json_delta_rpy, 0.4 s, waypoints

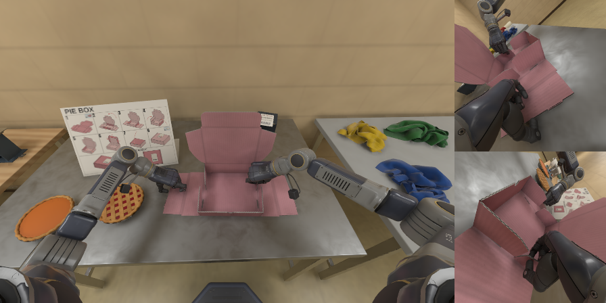R 508 -117 33, 31 0 -95, 2 100 1, 0, tips 18 35 105, 20 50 106, 7 45 63, -10 43 56, -22 41 51. L 482 223 -1, 0 -10 -99, 1 99 -10, 30, tips 16 -16 107, 16 -78 107, 6 -44 75, -10 -40 66, -21 -39 59. Base. Head 0 45. Camera 110 1 612, 71 0 -71, 0 -100 0

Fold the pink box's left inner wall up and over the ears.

{"right": {"position": {"x": 2.7, "y": -1.9, "z": -10.8}, "rotation": {"roll": -0.2, "pitch": 0.4, "yaw": 0.1}, "thumb": {"thumb_x": 1.7, "thumb_y": 19.3, "thumb_z": -11.3}, "index": {"index_x": 3.8, "index_y": -17.1, "index_z": -12.6}, "middle": {"middle_x": 0.0, "middle_y": 0.0, "middle_z": -0.1}, "ring": {"ring_x": -0.1, "ring_y": 0.3, "ring_z": -0.2}, "little": {"little_x": 0.7, "little_y": -0.9, "little_z": 0.7}}, "left": {"position": {"x": 1.5, "y": -7.4, "z": 0.7}, "rotation": {"roll": -4.9, "pitch": -0.1, "yaw": 0.4}, "thumb": {"thumb_x": 0.0, "thumb_y": 0.6, "thumb_z": -0.3}, "index": {"index_x": -0.5, "index_y": 0.3, "index_z": 0.0}, "middle": {"middle_x": 0.0, "middle_y": 0.0, "middle_z": 0.1}, "ring": {"ring_x": -0.1, "ring_y": -0.9, "ring_z": 0.3}, "little": {"little_x": -0.6, "little_y": 0.0, "little_z": 0.9}}}
